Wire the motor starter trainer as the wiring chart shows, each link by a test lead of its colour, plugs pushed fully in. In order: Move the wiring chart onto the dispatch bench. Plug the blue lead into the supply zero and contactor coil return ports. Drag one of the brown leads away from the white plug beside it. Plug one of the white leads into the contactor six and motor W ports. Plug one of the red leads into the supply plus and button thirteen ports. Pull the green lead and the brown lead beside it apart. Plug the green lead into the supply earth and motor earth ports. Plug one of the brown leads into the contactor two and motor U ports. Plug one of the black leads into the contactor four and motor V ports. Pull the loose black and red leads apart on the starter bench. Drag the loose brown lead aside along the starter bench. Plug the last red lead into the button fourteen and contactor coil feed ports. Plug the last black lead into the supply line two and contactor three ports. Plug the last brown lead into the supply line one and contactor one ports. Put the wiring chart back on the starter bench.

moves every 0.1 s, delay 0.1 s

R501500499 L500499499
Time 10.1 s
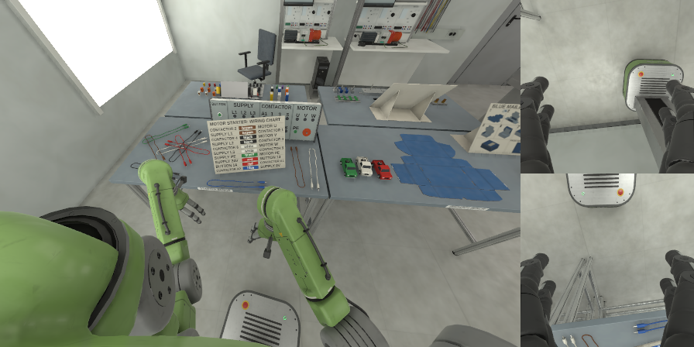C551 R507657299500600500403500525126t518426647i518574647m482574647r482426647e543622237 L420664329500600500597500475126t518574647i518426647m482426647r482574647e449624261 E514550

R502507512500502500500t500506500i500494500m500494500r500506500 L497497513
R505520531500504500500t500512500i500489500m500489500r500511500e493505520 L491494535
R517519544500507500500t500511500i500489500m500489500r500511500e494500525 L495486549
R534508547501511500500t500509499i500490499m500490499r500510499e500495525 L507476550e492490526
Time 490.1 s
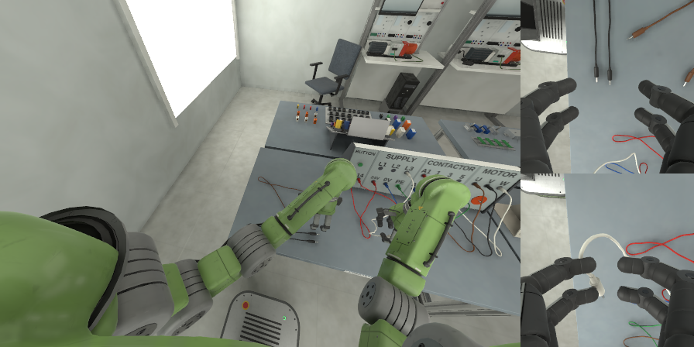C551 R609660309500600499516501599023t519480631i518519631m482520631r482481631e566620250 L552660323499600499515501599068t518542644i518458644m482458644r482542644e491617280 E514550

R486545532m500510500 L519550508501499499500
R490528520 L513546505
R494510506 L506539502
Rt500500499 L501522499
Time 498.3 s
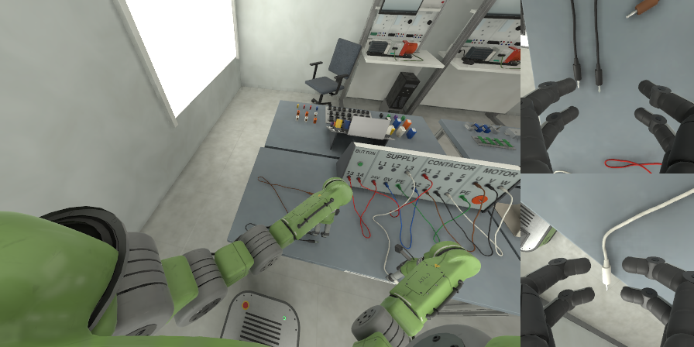C551 R630698278500600499587501550029t518477630i518522630m482522630r482478630e564637238 L559685326500600500514500599068t518542644i518458644m482458644r482542644e496625282 E514550

R498516500t500501499i500496498m500495498r500505498
R498509499t500500501i500499500m500499500r500501500
R498504499t500501500i500496499m500497499r500503499
R499501499t500501501i500501501m500502501r500498501
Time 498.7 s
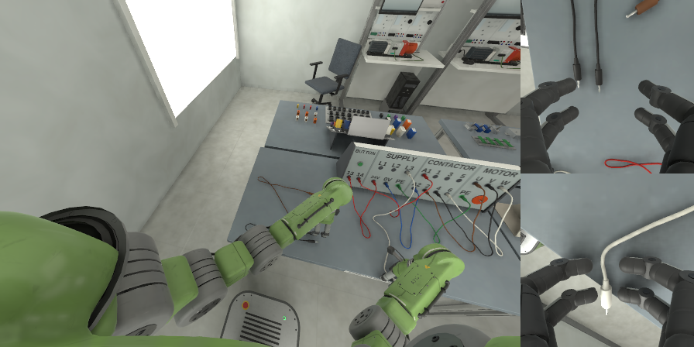C551 R629706279500600499587500550025t518478630i518519630m482518630r482481630e564639238 L559685326500600500514500599068t518542644i518458644m482458644r482542644e496625282 E514550

hold
hold
Rt500505500i500496500m500496500r500504500
Rt500511500r500508500
Rt500505500i500495500m500495500r500505500
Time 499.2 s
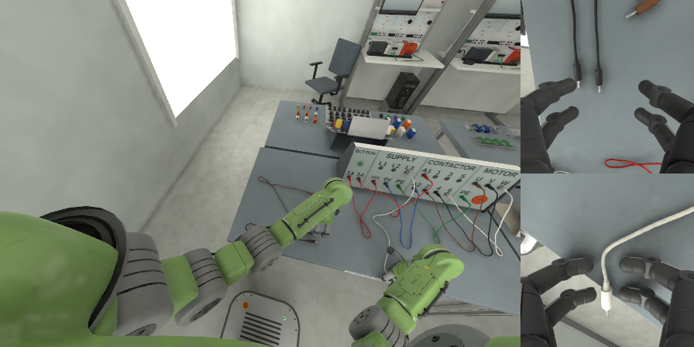C551 R630706279500600500587500550023t518481630i518519630m482519630r482481630e564639238 L559685326500600500514500599068t518542644i518458644m482458644r482542644e496625282 E514550

Rt500502500i500496500m500495500r500505500
Rt500501500i500496500m500496500r500500501
Ri500496501m500496501r500499500
Rt500498500i500500501m500500501r500501499
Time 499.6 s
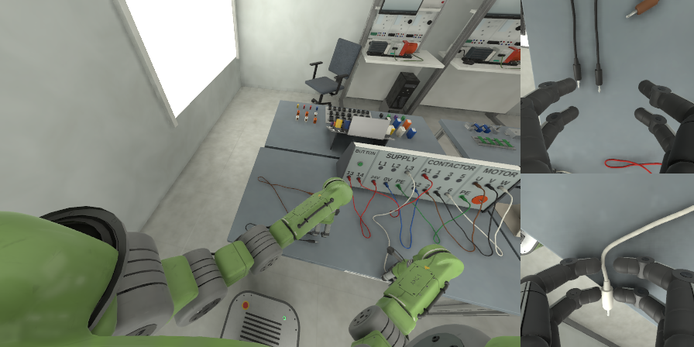C551 R630706279500600500587500550010t518487630i518513630m482513630r482486631e564639238 L559685326500600500514500599068t518542644i518458644m482458644r482542644e496625282 E514550

Rt500502498i500495497m500494497r500508496
Rt500506496i500490494m500489493r500514493
Rt500509496i500487493m500486492r500517491
hold
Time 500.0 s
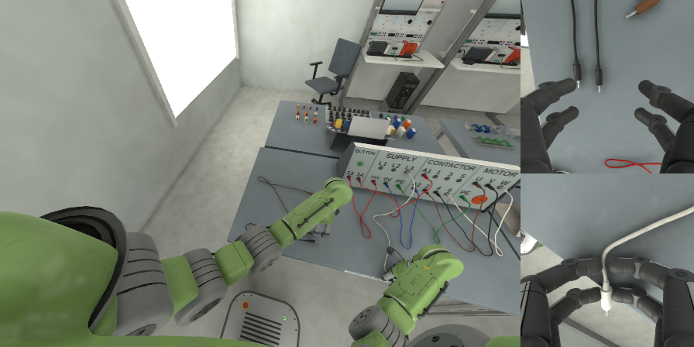C551 R629707279500600499587500550002t518490628i518508628m482511629r482486630e564639238 L559685326500600500514500599068t518542644i518458644m482458644r482542644e496625282 E514550

Rm500487493r500517491 L497499500
Rt500506497i500492495m500486493 L480493505
Ri500491495 L458486511
R499495501t500507497 L445483514
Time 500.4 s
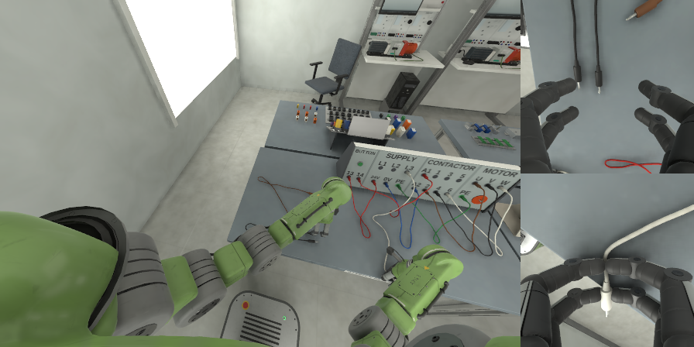C551 R629707279500600500587500550000t518491628i518506627m482510629r482487630e564639238 L556683327500600500514500599068t518542644i518458644m482458644r482542644e494625282 E514550

R499491501501500500500r500518491 L441482515
R499477501t500507496m500485493 L441482515
R500463501500499501500i500490494m500485492 L442482515
R501459505500488500500t500507495m500484491r500518490 L442482515
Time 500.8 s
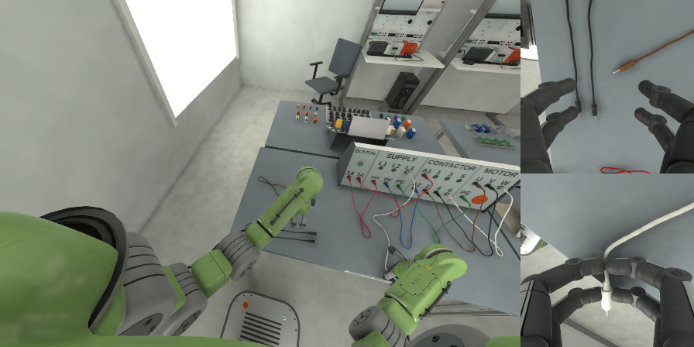C551 R629702279500600500587500550000t518492629i518506628m482511630r482488631e564638237 L534676333501600500514499599068t518542644i518458644m482458644r482542644e480629279 E514550

R501465510500474500500m500484491 L442482515
R501471514500464500500 L442482515
R502474517499460500500e506493506 L442482515e479487497
R502475518499459500500 L442482515
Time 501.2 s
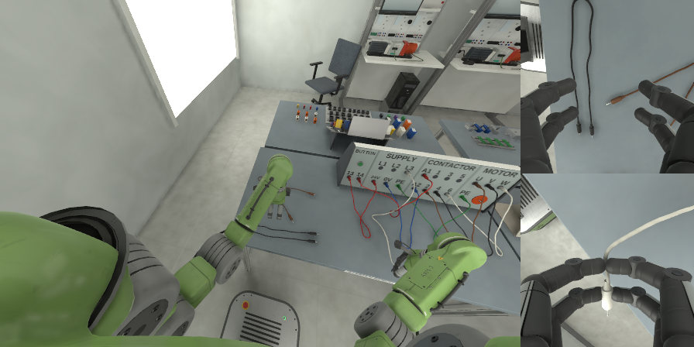C551 R630688283500600501567499574000t518492629i518506628m482511630r482488631e566633240 L510669340501600500514500599068t518542644i518458644m482458644r482542644e469628278 E514550

R503476518500459501500 L441482515
R502477517500459501500 L441482515
R502476517500459500500 L442481515
R501476517500459500500 L442482515
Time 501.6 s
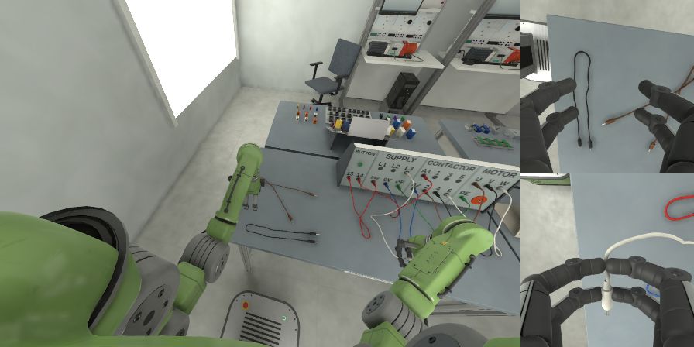C551 R632679291500600500513500599000t518492629i518506628m482511630r482488631e571629244 L486662346501600500514500599068t518542644i518458644m482458644r482542644e461624277 E514550

R502475517500459500500 L443483514
R502476517500458500500 L460488509
R502476517501458500500 L483494503
R502477516501459500500 L497498500
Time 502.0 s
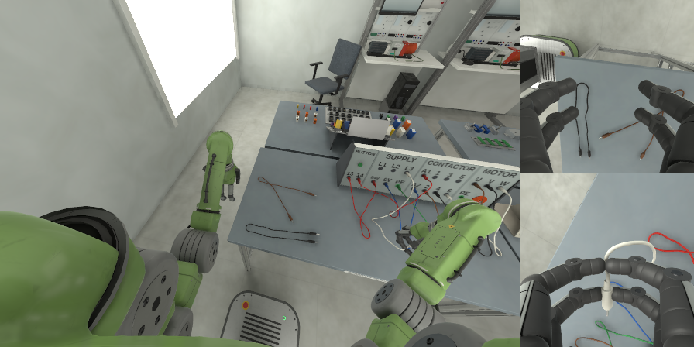C551 R633669298500600500455500589000t518492629i518506628m482511630r482488631e575621249 L465656352501600500514500599068t518542644i518458644m482458644r482542644e456620280 E514550

R503476516500459500500
R503476517500459500500
R502476517500460500500
R501483511501472500500
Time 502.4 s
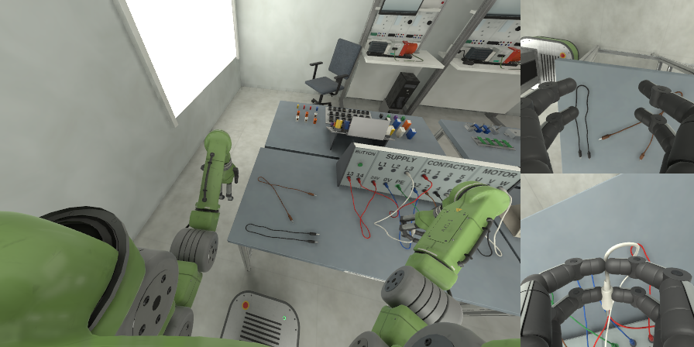C551 R634659305500600500413500548000t518492629i518506628m482511630r482488631e578612255 L465655352500600500514500599068t518542644i518458644m482458644r482542644e455619280 E514550

R499492504501488500500i500490494
hold
R499500499500500500500
hold
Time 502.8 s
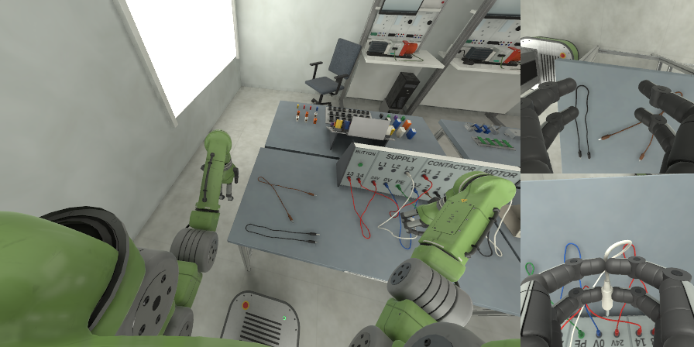C551 R634655308500600500403499525000t518492629i518506628m482511630r482488631e579609256 L465655352500600500514500599068t518542644i518458644m482458644r482542644e456619280 E514550

Rt500508495
R499499499
hold
Ri500489494 B501499500
B501498500
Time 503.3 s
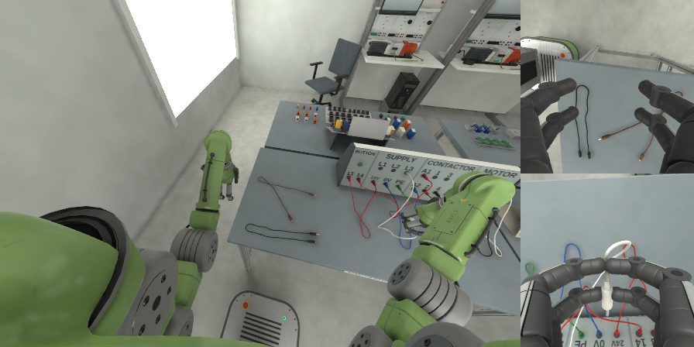C551 R634655309500600500403499525000t519492630i518506628m482511630r482488631e579609256 L465655352500600500514500599068t518542644i518458644m482458644r482542644e455619280 E514550

Rm500483491r500518490 B502496500
B503495500
B504494500
B504493500
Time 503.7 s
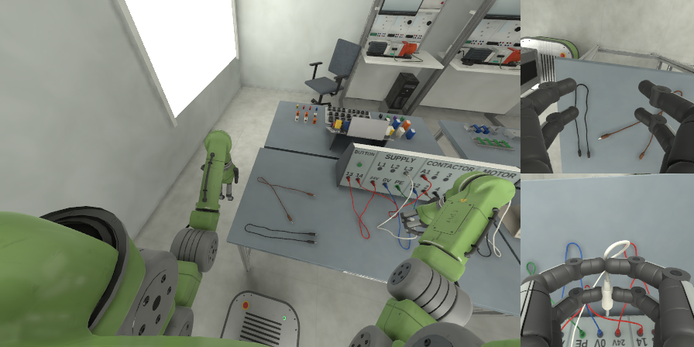C551 R634655309500600500403500525000t519492630i518505629m482511631r482488631e580609257 L465655352500600500514500599068t518542644i518458644m482458644r482542644e456619281 E514550

B505492500
B505492500
B506491500
B506491500
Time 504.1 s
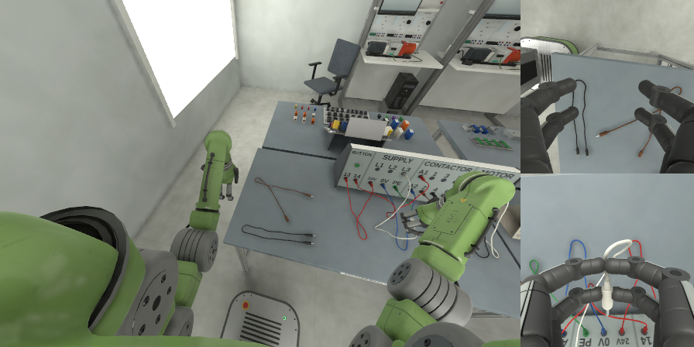C551 R634655309500600500403499525000t519492630i518505628m482511631r482488632e579609256 L465655352500600500514500599068t518542644i518458644m482458644r482542644e455619280 E514550

B506491501
B505491501
B505491500
B505492500
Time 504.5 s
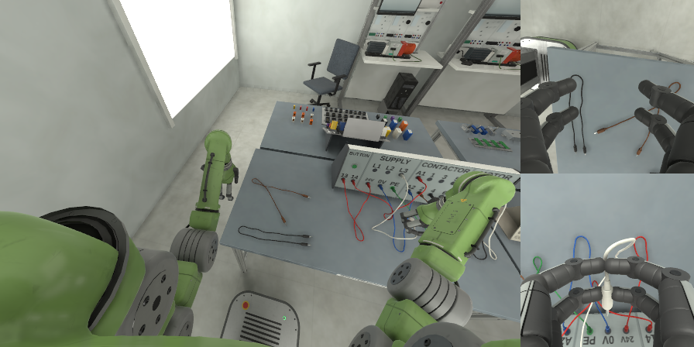C551 R634655308499600500403499525000t519492630i518505628m482511631r482488632e579609256 L465655352500600500514500599068t518542644i518458644m482458644r482542644e455619280 E514550

B504493500
B503494500
Rt500508495r500519489 B503496500
B503497500
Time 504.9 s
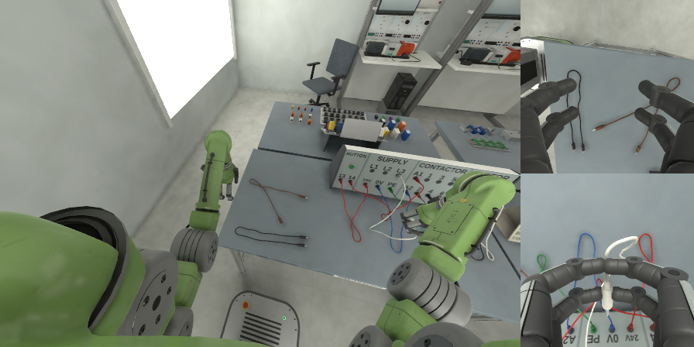C551 R634655308499600500403499525000t519493629i518503628m482511631r482488632e579609256 L465655352500600500514500599068t518542644i518458644m482458644r482542644e455619280 E514550

hold
Rm500482490
B500499500
B501498500
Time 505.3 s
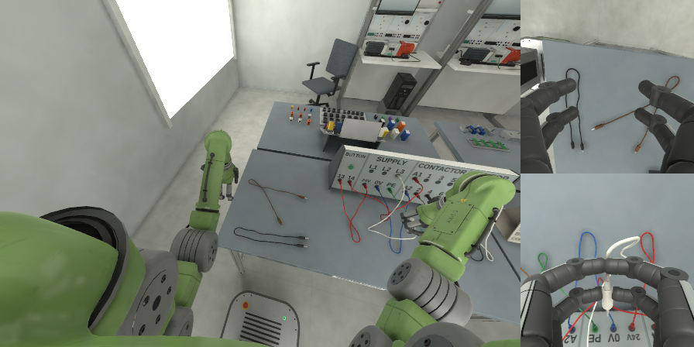C551 R634655308499600500403499525000t519493629i518504628m482511631r482488632e579609256 L465655352500600500514500599068t518542644i518458644m482458644r482542644e455619280 E514550

B502496500
B503495500
B504494500
B505493500
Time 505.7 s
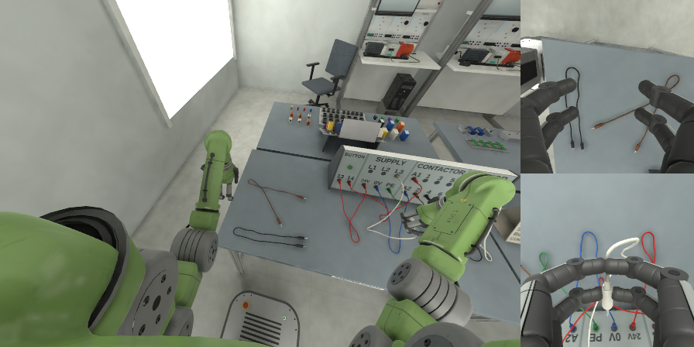C551 R634655309500600500403500525000t519493629i518504628m482511631r482488632e580609257 L465655352500600500514500599068t518542644i518458644m482458644r482542644e456619281 E514550

B505492500
B505491501
B505491501
B506491500
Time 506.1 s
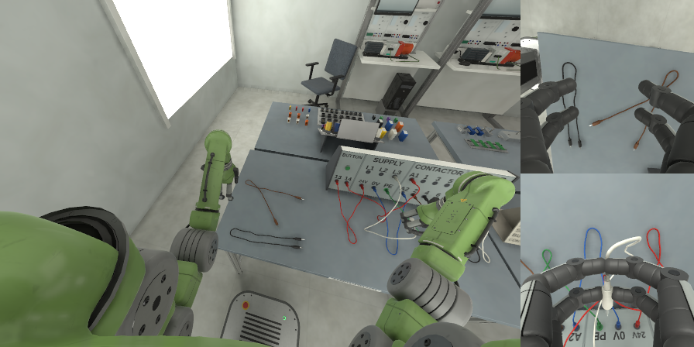C551 R634655308499600500403499525000t519493629i518504628m482511631r482488632e579609256 L465655352500600500514500599068t518542644i518458644m482458644r482542644e455619280 E514550

B506491500
B505491500
B505492500
B505493500
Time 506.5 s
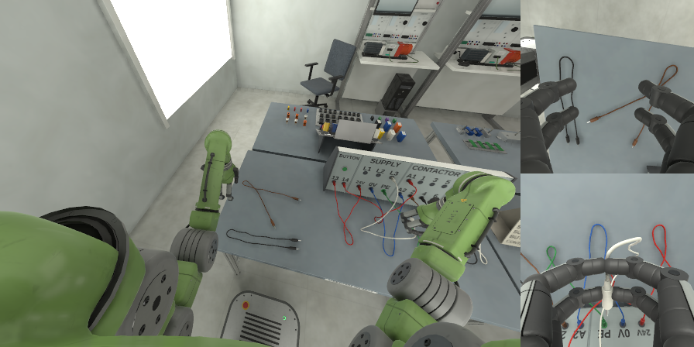C551 R634655308499600500403499525000t519493629i518504628m482511631r482488632e579609256 L465655352500600500514500599068t518542644i518458644m482458644r482542644e455619280 E514550

B504494500
B503495500
B503496500
B502497500
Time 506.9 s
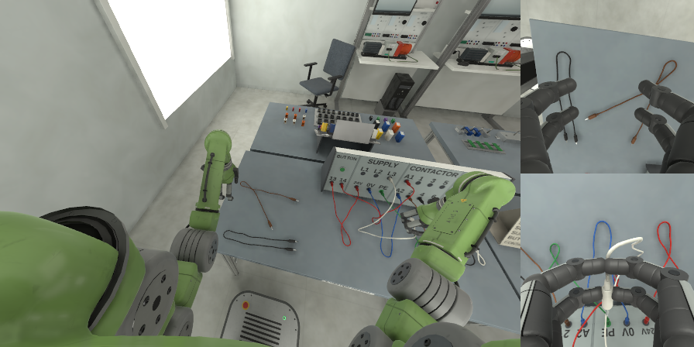C551 R634655308499600500403499525000t519493629i518504628m482511631r482488632e579609256 L465655352500600500514500599068t518542644i518458644m482458644r482542644e455619280 E514550

hold
B500499500
B501498500
B502497500
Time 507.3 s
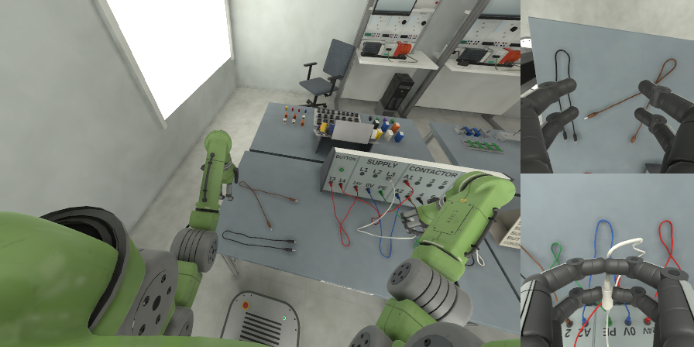C551 R634655308499600500403499525000t519493629i518504628m482511631r482488632e579609256 L465655352500600500514500599068t518542644i518458644m482458644r482542644e455619280 E514550

B503496500
B503495500
B504493500
B505492500
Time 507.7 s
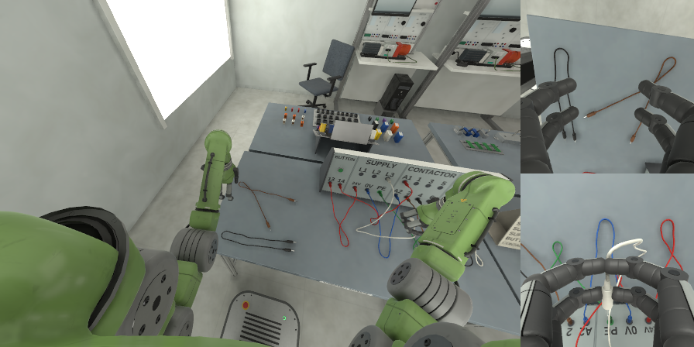C551 R634655309500600500403500525000t519493629i518504628m482511631r482488632e580609257 L465655352500600500514500599068t518542644i518458644m482458644r482542644e456619280 E514550

B505492501
B505492501
B505491500
B506491500
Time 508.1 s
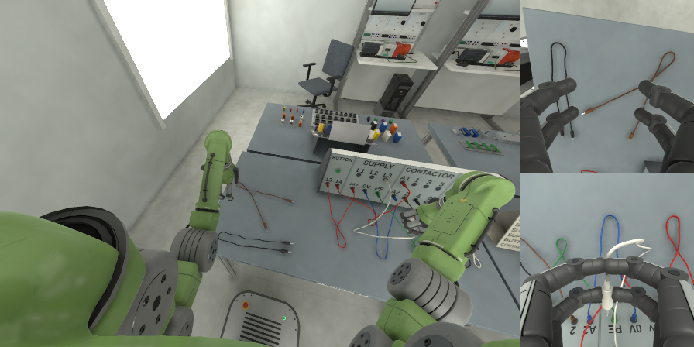C551 R634655308499600500403499525000t519493629i518504628m482511631r482488632e579609256 L465655352500600500514500599068t518542644i518458644m482458644r482542644e455619280 E514550

B506491500
B505491500
B505492500
B504493500
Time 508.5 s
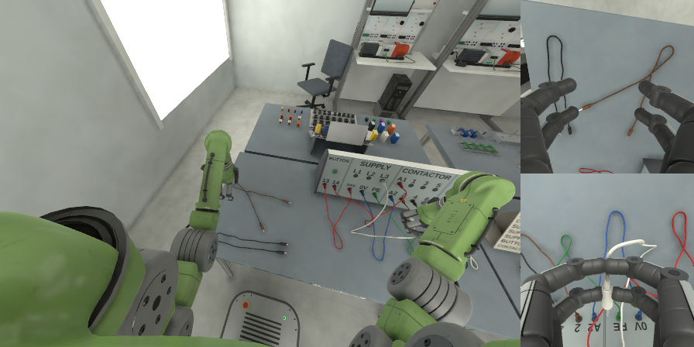C551 R634655308500600500403499525000t519493629i518504628m482511631r482488632e579609256 L465655352500600500514500599068t518542644i518458644m482458644r482542644e456619280 E514550

B504494500
B503495500
B502497500
hold
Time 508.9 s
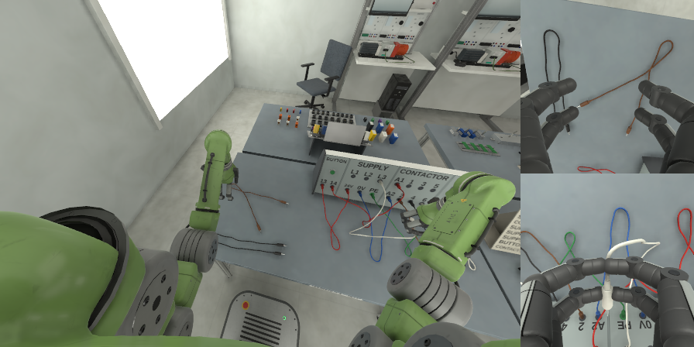C551 R634655308499600500403499525000t519493629i518504628m482511631r482488632e579609256 L465655352500600500514500599068t518542644i518458644m482458644r482542644e455619280 E514550

B501499500
hold
B502498500
B502496500
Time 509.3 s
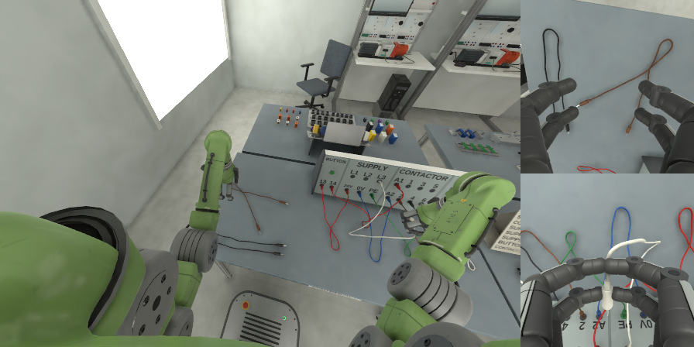C551 R634655308500600500403499525000t519493629i518504628m482511631r482488632e579609257 L465655352500600500514500599068t518542644i518458644m482458644r482542644e456619280 E514550

B503495500
B504494500
B505493500
B505492501
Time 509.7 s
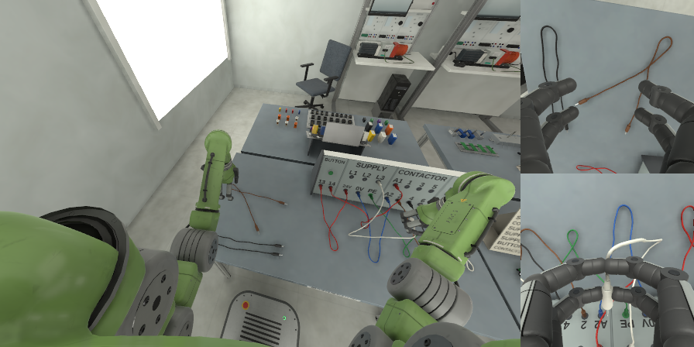C551 R634655309500600500403499525000t519493629i518504628m482511631r482488632e579609257 L465655352500600500514500599068t518542644i518458644m482458644r482542644e456619280 E514550

B505491501
B505491500
B505491500
B506491500
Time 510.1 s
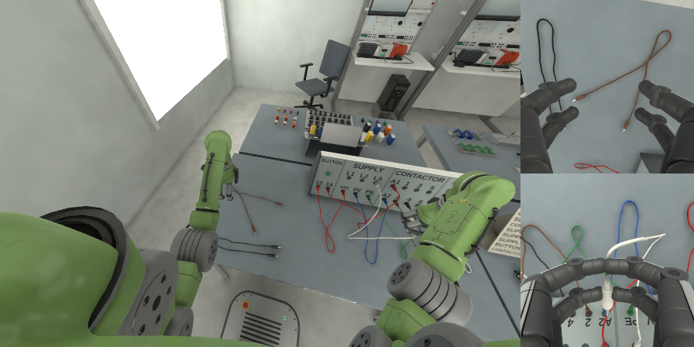C551 R634655308500600500403499525000t519493629i518504628m482511631r482488632e579609256 L465655352500600500514500599068t518542644i518458644m482458644r482542644e456619280 E514550

B506491500
B505492500
B504493500
B504494500
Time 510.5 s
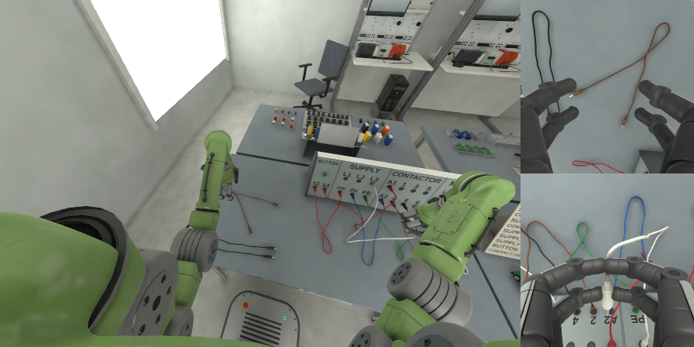C551 R634655308499600500403499525000t519493629i518504628m482511631r482488632e579609256 L465655352500600500514500599068t518542644i518458644m482458644r482542644e455619280 E514550

B503495500
B502496500
B502497500
hold
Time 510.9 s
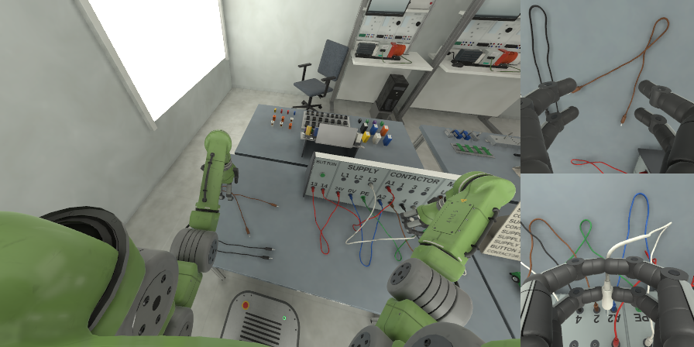C551 R634655308499600500403499525000t519493629i518504628m482511631r482488632e579609256 L465655352500600500514500599068t518542644i518458644m482458644r482542644e455619280 E514550

hold
B501499500
B502497500
B503495500
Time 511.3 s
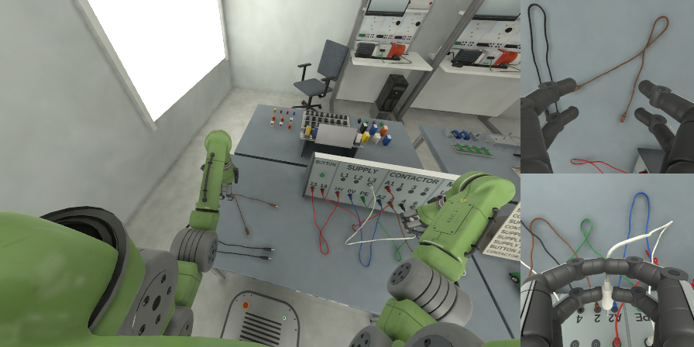C551 R634655308499600500403499525000t519493629i518504628m482511631r482488632e579609256 L465655352500600500514500599068t518542644i518458644m482458644r482542644e455619280 E514550

B503494500
B504493500
B505492500
B505492500
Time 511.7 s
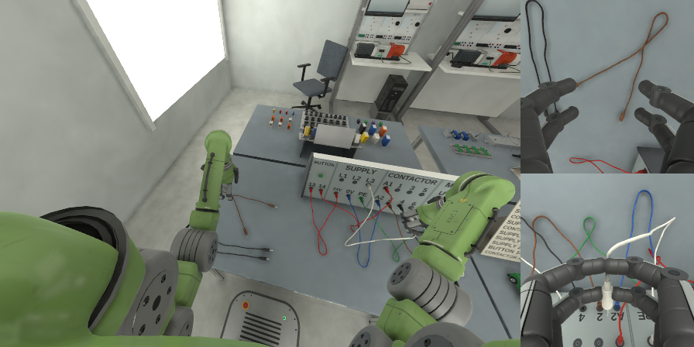C551 R634655309500600500403499525000t519493629i518504628m482511631r482488632e579609257 L465655352500600500514500599068t518542644i518458644m482458644r482542644e456619280 E514550

B505492501
B505491501
B506491500
B506491500
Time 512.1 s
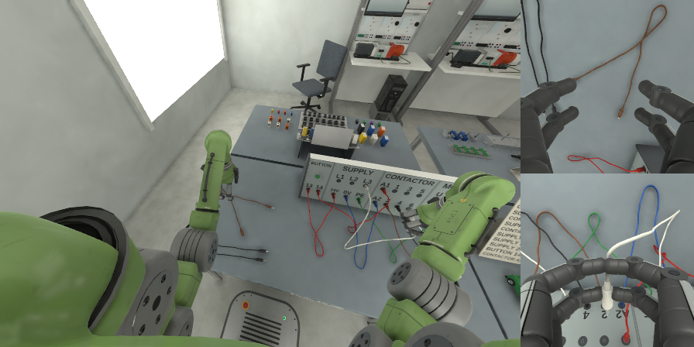C551 R634655308500600500403499525000t519493629i518504628m482511631r482488632e579609256 L465655352500600500514500599068t518542644i518458644m482458644r482542644e456619280 E514550

B505492500
B505492500
B504493500
B504494500
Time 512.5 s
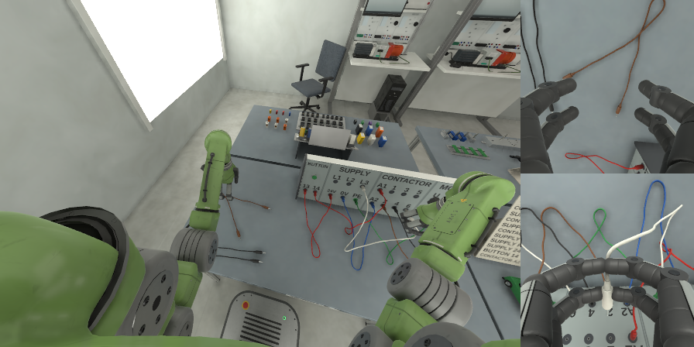C551 R634656308499600500403499525000t519493629i518504628m482511631r482488632e579609256 L465655352500600500514500599068t518542644i518458644m482458644r482542644e455619280 E514550

B503495500
hold
B501498500
hold
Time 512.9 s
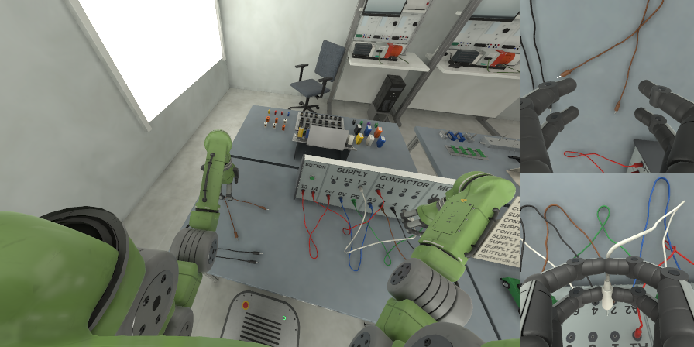C551 R634655308499600500403499525000t519493629i518504628m482511631r482488632e579609256 L465655352500600500514500599068t518542644i518458644m482458644r482542644e455619280 E514550

hold
B501498500
B502496500
B503495500
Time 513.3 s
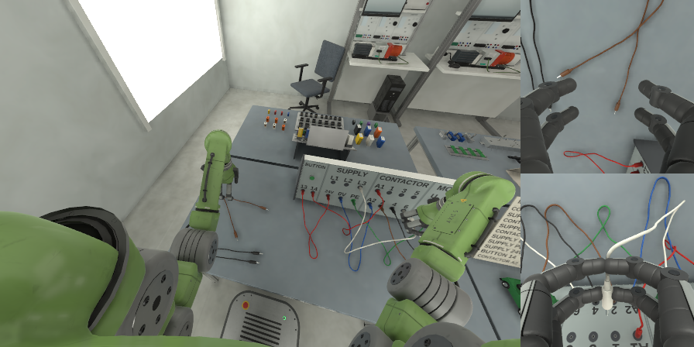C551 R634655308500600500403499525000t519493629i518504628m482511631r482488632e580609256 L465655352500600500514500599068t518542644i518458644m482458644r482542644e456619280 E514550

B504494500
B505492500
B505492501
B505492501
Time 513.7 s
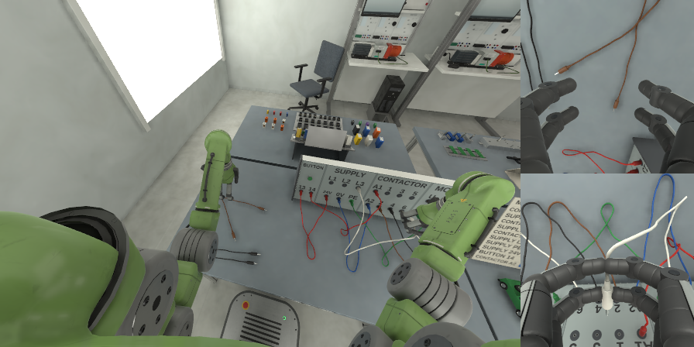C551 R634655309500600500403499525000t519493629i518504628m482511631r482488632e579609257 L465655352500600500514500599068t518542644i518458644m482458644r482542644e456619280 E514550

B506491500
B506490500
B506491500
B505492500
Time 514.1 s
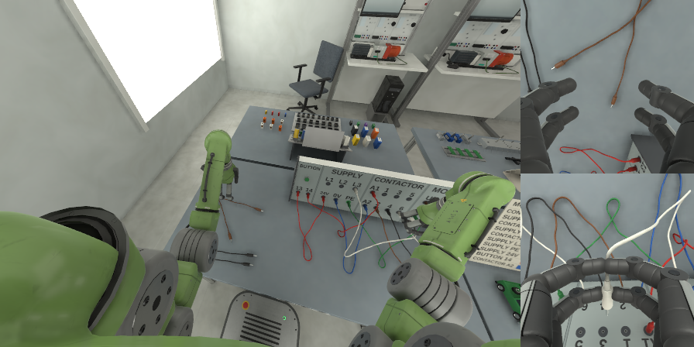C551 R634655309500600500403500525000t519493629i518504628m482511631r482488632e580609257 L465655352500600500514500599068t518542644i518458644m482458644r482542644e456619280 E514550

B505492500
B504493500
B504494500
B503495500
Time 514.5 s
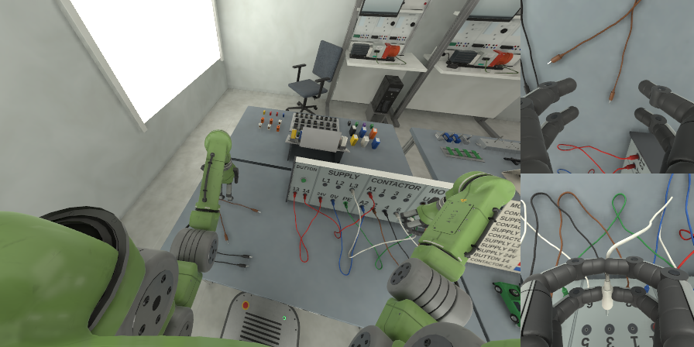C551 R634655308499600500403499525000t519493629i518504628m482511631r482488632e579609256 L465655352500600500514500599068t518542644i518458644m482458644r482542644e455619280 E514550

B503496500
B502497500
hold
hold
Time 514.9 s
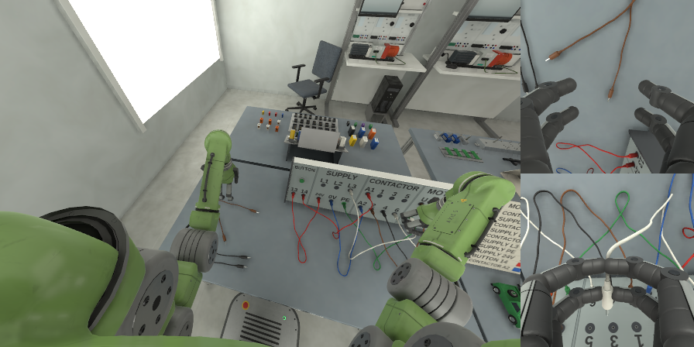C551 R634655308499600500403499525000t519493629i518504628m482511631r482488632e579609256 L465655352500600500514500599068t518542644i518458644m482458644r482542644e455619280 E514550

B501498500
B502497500
B503495500
B503494500
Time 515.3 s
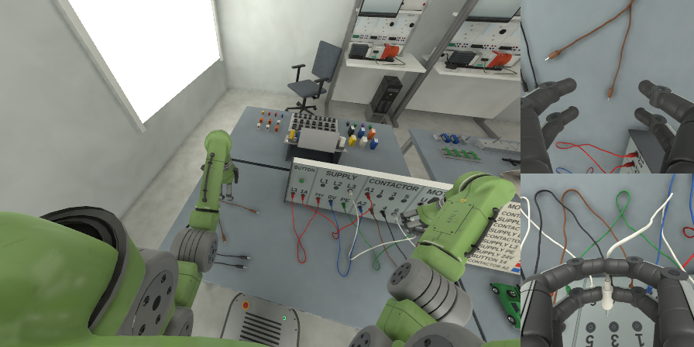C551 R635655309500600500403500525000t519493629i518504628m482511631r482488632e580609257 L465655352500600500514500599068t518542644i518458644m482458644r482542644e456619280 E514550

B504493501
B505493501
B506492500
B506491500
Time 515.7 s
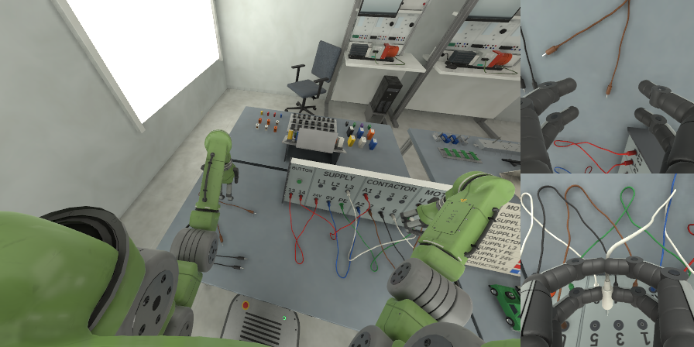C551 R634655309499600500403499525000t519493629i518504628m482511631r482488632e579609257 L465655352500600500514500599068t518542644i518458644m482458644r482542644e455619280 E514550

B505491500
B505491500
B505491500
B505492500
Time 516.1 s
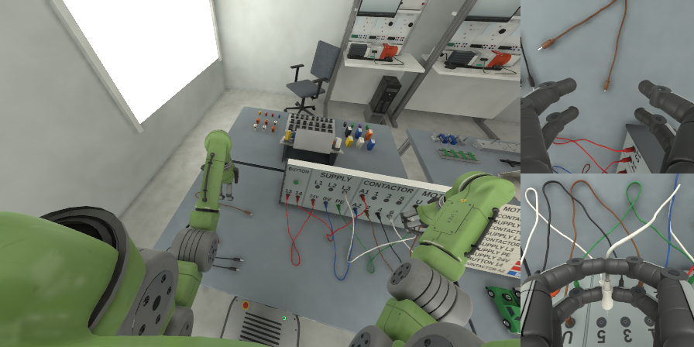C551 R634655308500600500403499525000t519493629i518504628m482511631r482488632e579609256 L465655352500600500514500599068t518542644i518458644m482458644r482542644e455619280 E514550

B505493500
B504493500
B504494500
B503496500
